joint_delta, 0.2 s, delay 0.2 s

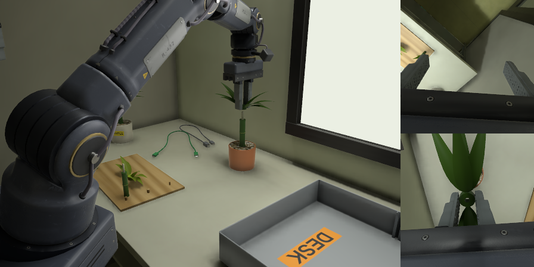R joints 15 45 1 52 -20 79 -64, 589 -404 867, 0 0 -100, -80 60 0, 22. L joints -16 -1 3 101 -19 88 21, 344 206 1030, 0 0 -100, 0 100 0, 110. Torso joints 398. Base. Camera -330 -507 1110, 91 23 -34, 23 -97 -2

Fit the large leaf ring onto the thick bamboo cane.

R503504500507500489500495 B500500500
